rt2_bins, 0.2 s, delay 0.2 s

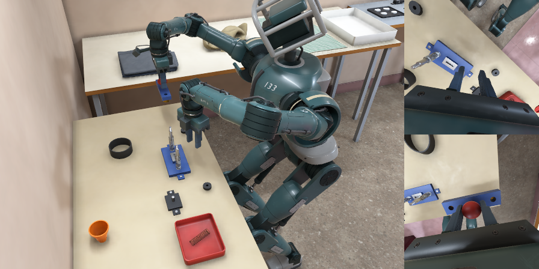R 435 -231 996, -1 0 -100, 0 -100 0, 38. L 393 68 924, 0 0 -100, -44 90 0, 33. Base. Camera 614 945 1691, -21 -74 -63, -96 28 -1

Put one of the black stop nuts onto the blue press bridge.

0 130 153 128 128 128 128 196 125 153 126 128 128 157 178 128 128 128
